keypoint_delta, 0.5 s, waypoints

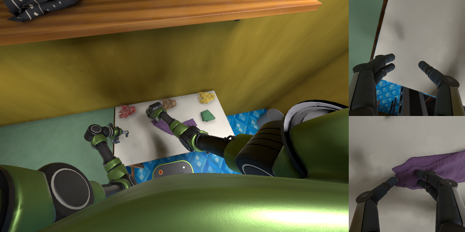R -168 918 434, 8 100 -5, 85 -10 -51, 42, tips 0 -30 145, 12 29 147, -12 29 146. L -384 840 243, 1 100 0, 85 0 53, 50, tips 0 34 145, 12 -33 146, -12 -33 146. Base. Head -11 63. Camera 945, 0 89 45, 100 0 0

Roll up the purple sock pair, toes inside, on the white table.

R500512500497500502505498497t500500500i500500500m500500500 L500500500503500502496500498t500500500i500500500m500500500 B500500500 E500500
